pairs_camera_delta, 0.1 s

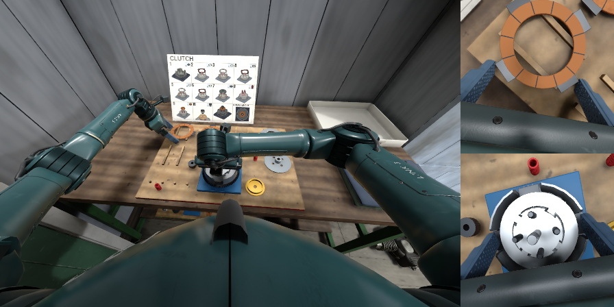R -33 44 530, 3 28 96, 100 6 -5, 110. L -264 -94 700, 37 45 81, 47 67 -58, 108. Base. Head 0 49. Camera 495, 0 -66 -75

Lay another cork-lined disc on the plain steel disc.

R: position x=+4 y=-13 z=-10 rotation rx=+0.0 ry=+0.0 rz=-0.1 | L: position x=+10 y=-7 z=-28 rotation rx=+0.0 ry=-0.3 rz=-0.4 grip=-10 | base forward=+0 left=+0 turn_left=+0.0 | head pan=+0.1 tilt=+0.0
